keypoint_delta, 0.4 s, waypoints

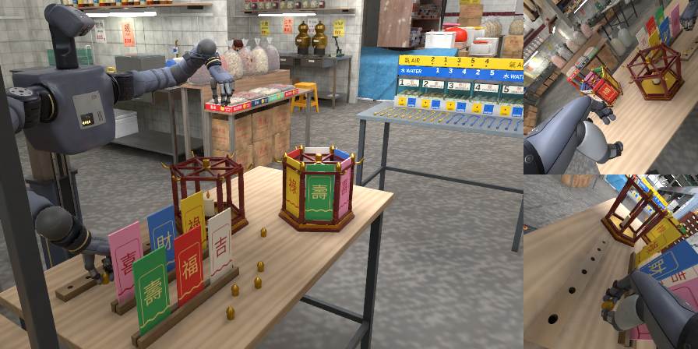R -398 603 926, 0 100 0, 60 0 80, 10, tips 16 33 124, 24 58 126, 6 59 126, -9 40 61, -21 40 55. L -162 301 1657, 0 100 0, -61 0 79, 40, tips 15 -19 124, 23 -75 126, 7 -74 125, -10 -41 66, -22 -39 60. Base. Camera 652, 0 34 94, 100 1 0

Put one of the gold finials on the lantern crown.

R517439567507501508494501493t501511497i499494498m500494498r500501496l500501497 L500500500497500504502500497t500500500m500500500r500500500l500500500 B500500500
